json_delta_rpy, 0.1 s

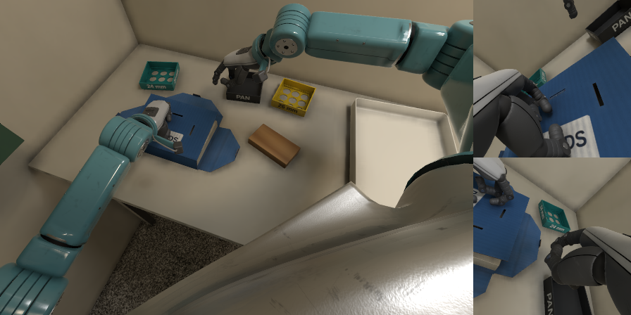R 530 -259 110, 1 6 -100, 93 36 3, 0, tips 32 78 95, 29 110 121, 5 40 64. L 559 -59 41, 23 -13 -96, -84 47 -26, 10, tips 17 -29 105, 18 -65 106, 6 -43 68. Base. Head -29 60. Camera 126 -33 546, 44 -25 -87, -49 -87 0

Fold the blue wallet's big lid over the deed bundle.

{"right": {"position": {"x": 14.6, "y": 1.2, "z": -8.8}, "rotation": {"roll": 1.1, "pitch": 2.0, "yaw": 0.0}}, "left": {"position": {"x": -2.9, "y": 3.2, "z": -0.7}, "grip": 0.03, "thumb": {"thumb_x": 0.3, "thumb_y": -2.8, "thumb_z": 0.2}, "index": {"index_x": 0.2, "index_y": 2.8, "index_z": 0.2}}}
